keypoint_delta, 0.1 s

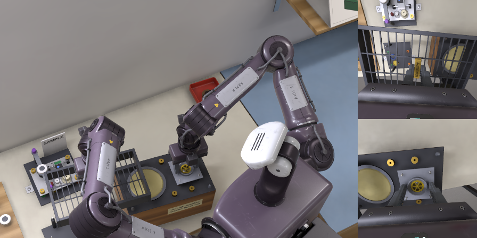R 128 1621 960, 1 100 0, 94 0 34, 56. L -141 1557 863, 0 100 0, 94 0 34, 14. Base. Camera 1802, 5 82 58, 100 -7 0

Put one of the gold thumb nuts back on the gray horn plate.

R492485503502500498500500503 L500499500487499495514499505 B500500500
